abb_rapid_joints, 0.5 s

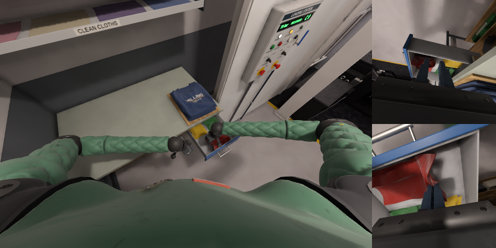R joints 49 48 -99 110 47 -63 46, 522 -194 770, 2 4 -100, -46 89 3, 3. L joints 37 39 -91 123 19 -59 35, 443 -30 856, 27 -42 -87, 85 53 0, 22. Torso joints 921. Base. Head 0 58. Camera 130 -2 1665, 52 0 -85, 0 -100 0
T_ROB_R: MoveAbsJ [49.0,48.0,-98.7,109.7,46.9,-63.0,46.1], vmax, fine, tool0;
T_ROB_R: g_MoveTo 3.1;
T_ROB_L: MoveAbsJ [36.9,38.8,-91.2,123.1,19.1,-59.1,34.8], vmax, fine, tool0;
T_ROB_L: g_MoveTo 22.0;
Set_torso [920.7];
Set_base [0.0,0.0,0.0];
Set_head [-0.1,58.0];

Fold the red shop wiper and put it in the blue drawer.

T_ROB_R: MoveAbsJ [50.6,52.2,-97.2,108.3,57.1,-57.6,35.2], vmax, fine, tool0;
T_ROB_R: g_MoveTo 4.4;
Set_head [-0.2,57.9];
